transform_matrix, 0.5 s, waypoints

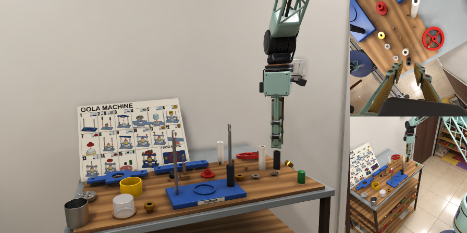R 816 -434 1004, 0 1 -100, 61 -79 0, 44. Base. Camera 144 268 1270, 90 -41 -18, -42 -90 -6
matrix: 0.792 0.611 0.002 0.816 0.611 -0.792 0.006 -0.434 0.005 -0.004 -1.000 1.004; gripper: 0.044
base: 0.000 0.000 0.000

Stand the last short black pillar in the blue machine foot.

matrix: 0.792 0.611 0.001 0.816 0.611 -0.792 0.001 -0.434 0.002 -0.001 -1.000 0.952
